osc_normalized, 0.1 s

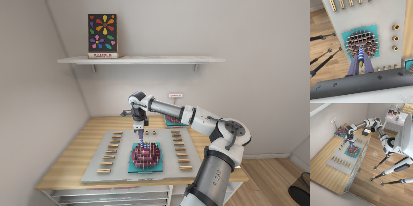R 680 58 213, 0 -1 -100, 100 0 0, 15. Base. Camera 261 -3 653, 87 -3 -49, -4 -100 0

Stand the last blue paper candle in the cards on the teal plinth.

[0.000, 0.000, -0.012, 0.000, 0.000, 0.000, 0.78, 0.000, 0.000, 0.000]
